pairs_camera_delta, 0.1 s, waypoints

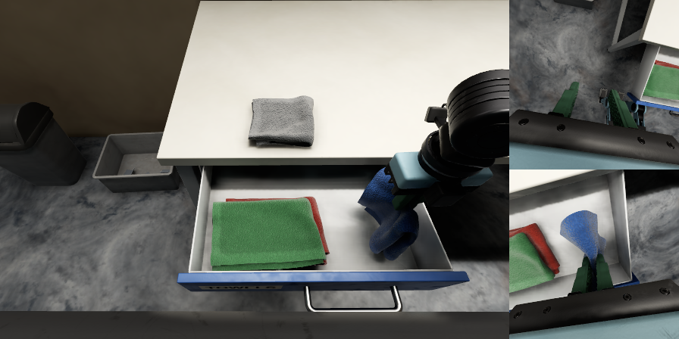R 267 59 427, 8 56 82, 100 -5 -6, 9. L -339 -12 264, 0 41 91, 100 1 0, 49. Base. Head 0 56. Camera 1202, 0 -56 -83

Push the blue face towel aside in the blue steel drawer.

R: position x=+16 y=-19 z=-27 rotation rx=-0.1 ry=+0.4 rz=-0.3 grip=-3 | L: position x=+0 y=+0 z=+0 rotation rx=-0.3 ry=+0.2 rz=+0.3 | base forward=+0 left=+0 turn_left=+0.0 | head pan=+1.0 tilt=+0.5
